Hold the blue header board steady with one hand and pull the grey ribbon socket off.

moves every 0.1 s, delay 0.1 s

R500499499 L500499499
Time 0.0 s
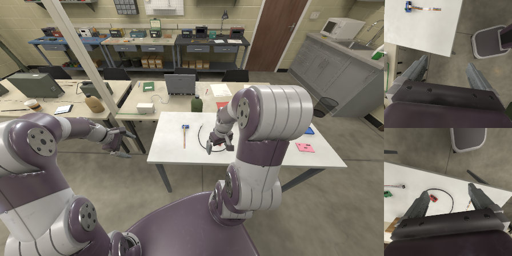C548 R531642341500600500408500461094e532536292 L422637342535590526502527404094e426544278

B500497501
B499488504
B498476508
B498465512
B498455515
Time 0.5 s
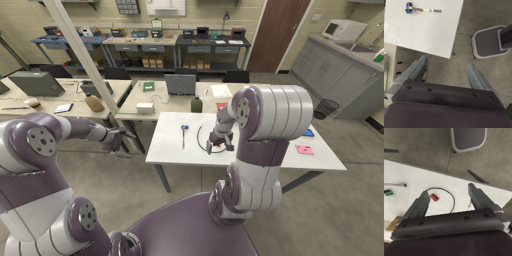C548 R532641342500600500408500461094e534536293 L423637342536590526502527404094e428544278

B497446518
B497440520
B497436521
B497434522
B497434522
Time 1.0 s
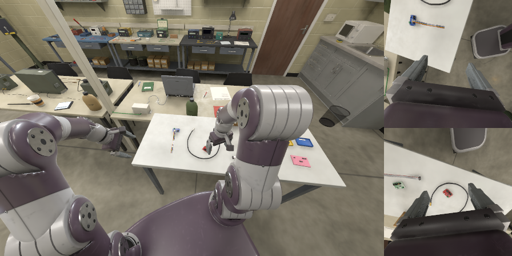C548 R531642342500600500408500461094e532536292 L422637342535590526502527404094e426544278

B497436521
B497441520
B497448518
R498499498 B497457514
B498467511
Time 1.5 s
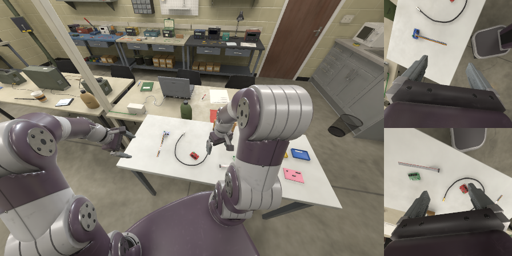C548 R531642341499600500408499461094e530536291 L422637342535590526502527404094e425544277

B499479507
B499491503
hold
hold
hold
